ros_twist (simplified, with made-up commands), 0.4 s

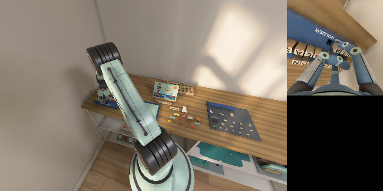R 483 -346 55, 23 2 -97, 97 3 23, 26, tips 0 28 103, 16 8 150, -15 7 150. Base. Head -73 46. Camera -8 133 728, 20 -67 -72, -96 -28 0

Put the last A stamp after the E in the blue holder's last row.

twist: {linear: {x: 0.000, y: 0.000, z: 0.000}, angular: {x: 0.00, y: 0.00, z: 0.00}}
gripper: {position: 0.038}
thumb: {thumb_x: 0.000, thumb_y: 0.000, thumb_z: 0.000}
index: {index_x: 0.030, index_y: 0.015, index_z: 0.002}
middle: {middle_x: -0.033, middle_y: 0.014, middle_z: 0.002}
cmd_vel: {linear: {x: 0.000, y: 0.000}, angular: {z: 0.000}}
head: {pan: 0.00, tilt: 0.00}
